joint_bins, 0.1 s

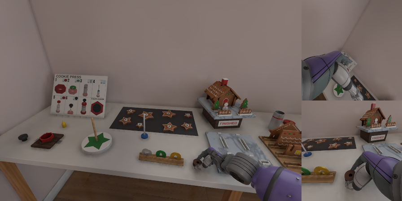R joints 40 56 -32 97 -151 40 -94, 562 -314 26, 34 46 -82, 81 -59 0, 20, tips 16 21 124, 15 68 125, 6 44 70, -10 40 62. L joints 105 57 -17 114 73 -92 100, 483 240 594, 52 -76 -40, -83 -56 0, 96, tips 15 12 123, 21 -106 124, 4 -106 125, -13 -107 122. Torso joints 452. Base. Camera 168 -18 550, 88 -18 -44, -20 -98 0

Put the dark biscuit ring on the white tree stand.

131 130 130 137 130 136 131 14 128 126 128 128 129 128 128 128 127 128 128 127 128 128 128 128 128 128 128 255 128 128 128 128 128 128 128 128 128 128 128 128 128 128 128 128
